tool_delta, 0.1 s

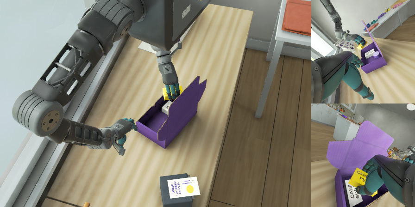R 52 1317 1109, 14 98 -14, 18 -17 -97, 45, tips 15 17 124, 21 77 125, 4 78 125, -13 78 121. L -140 1292 848, 8 99 15, -47 17 -87, 90, tips 15 6 125, 21 -99 126, 4 -99 125, -12 -100 122. Base. Camera 1455, -2 78 62, 100 2 0

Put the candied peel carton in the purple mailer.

R469529502496494532485t500521495i499487498m500493498r500497500 L500500500500500500499t500499500i500500500m500500500r500501500
